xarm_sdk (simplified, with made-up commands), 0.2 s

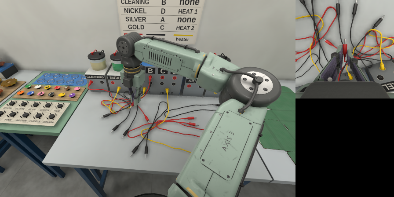R 692 92 887, -2 -1 -100, 40 92 -1, 10. Base. Camera 240 5 1301, 75 5 -66, 6 -100 0
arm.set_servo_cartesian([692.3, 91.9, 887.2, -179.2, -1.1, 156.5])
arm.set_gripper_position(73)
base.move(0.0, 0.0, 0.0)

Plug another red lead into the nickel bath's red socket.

arm.set_servo_cartesian([692.1, 91.3, 887.6, -178.6, -0.6, 127.6])
arm.set_gripper_position(0)
base.move(0.1, 0.0, 0.0)
